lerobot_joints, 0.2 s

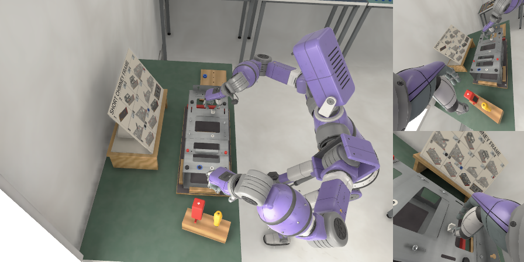R joints 98 48 -61 119 46 -100 63, 529 -191 187, 0 -11 -99, 99 -15 1, 12, tips 15 28 124, 15 67 125, 6 43 74, -10 40 65. L joints 137 67 -70 79 110 -95 -26, 498 353 393, 0 0 -100, -68 73 0, 60, tips 15 -9 124, 24 -84 125, 6 -84 125, -10 -40 66. Torso joints 405. Base. Camera 580 769 1211, 1 -62 -78, -100 -5 3
{"right_j1.pos": 98.5, "right_j2.pos": 48.4, "right_j3.pos": -60.9, "right_j4.pos": 119.0, "right_j5.pos": 46.5, "right_j6.pos": -100.4, "right_j7.pos": 62.9, "right_grip.pos": 13, "right_thumb_x.pos": 14.8, "right_thumb_y.pos": 27.5, "right_thumb_z.pos": 123.9, "right_index_x.pos": 15.4, "right_index_y.pos": 66.6, "right_index_z.pos": 125.1, "right_middle_x.pos": 6.4, "right_middle_y.pos": 43.1, "right_middle_z.pos": 73.5, "right_ring_x.pos": -9.8, "right_ring_y.pos": 40.2, "right_ring_z.pos": 65.5, "left_j1.pos": 136.7, "left_j2.pos": 66.5, "left_j3.pos": -70.0, "left_j4.pos": 79.1, "left_j5.pos": 110.0, "left_j6.pos": -94.9, "left_j7.pos": -25.6, "left_grip.pos": 62, "left_thumb_x.pos": 15.1, "left_thumb_y.pos": -9.3, "left_thumb_z.pos": 124.4, "left_index_x.pos": 23.6, "left_index_y.pos": -84.1, "left_index_z.pos": 125.5, "left_middle_x.pos": 6.4, "left_middle_y.pos": -84.5, "left_middle_z.pos": 125.3, "left_ring_x.pos": -9.7, "left_ring_y.pos": -40.0, "left_ring_z.pos": 66.1, "t1.pos": 405.2, "forward.pos": 0.0, "left.pos": 0.0, "turn_left.pos": 0.0}

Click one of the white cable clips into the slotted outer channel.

{"right_j1.pos": 98.6, "right_j2.pos": 49.4, "right_j3.pos": -60.2, "right_j4.pos": 116.8, "right_j5.pos": 48.5, "right_j6.pos": -97.3, "right_j7.pos": 66.3, "right_grip.pos": 13, "right_thumb_x.pos": 14.9, "right_thumb_y.pos": 27.3, "right_thumb_z.pos": 123.9, "right_index_x.pos": 15.3, "right_index_y.pos": 65.5, "right_index_z.pos": 125.0, "right_middle_x.pos": 6.3, "right_middle_y.pos": 43.3, "right_middle_z.pos": 73.7, "right_ring_x.pos": -9.9, "right_ring_y.pos": 41.0, "right_ring_z.pos": 64.7, "left_j1.pos": 136.8, "left_j2.pos": 66.4, "left_j3.pos": -70.0, "left_j4.pos": 78.9, "left_j5.pos": 110.0, "left_j6.pos": -95.1, "left_j7.pos": -25.6, "left_grip.pos": 63, "left_thumb_x.pos": 15.1, "left_thumb_y.pos": -9.3, "left_thumb_z.pos": 124.4, "left_index_x.pos": 23.6, "left_index_y.pos": -83.9, "left_index_z.pos": 125.5, "left_middle_x.pos": 6.3, "left_middle_y.pos": -84.6, "left_middle_z.pos": 125.4, "left_ring_x.pos": -9.7, "left_ring_y.pos": -40.0, "left_ring_z.pos": 66.2, "t1.pos": 404.2, "forward.pos": 0.1, "left.pos": 0.0, "turn_left.pos": 0.0}
